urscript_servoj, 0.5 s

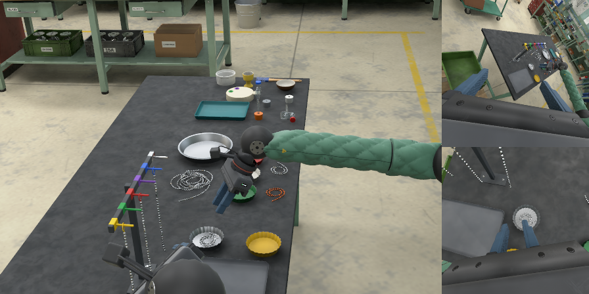R joints 60 34 -60 82 -107 67 -21, 958 -133 145, 30 44 -85, 85 -52 3, 29. L joints 11 54 26 144 -108 87 46, 554 399 471, 78 -32 -54, -10 -91 39, 110. Torso joints 741. Camera 0 780 1050, 63 -61 -48, -72 -69 -5
servoj([1.0483, 0.5935, -1.0403, 1.4349, -1.8676, 1.1630, -0.3595]) # right
rq_move(188) # right
servoj([0.2003, 0.9418, 0.4515, 2.5132, -1.8795, 1.5271, 0.8101]) # left
rq_move(0) # left
set_torso([0.741])

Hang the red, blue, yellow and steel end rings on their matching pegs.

servoj([1.0467, 0.5280, -1.0784, 1.2098, -1.8029, 1.1873, -0.6036]) # right
servoj([0.1991, 0.9411, 0.4537, 2.5137, -1.8785, 1.5276, 0.8094]) # left
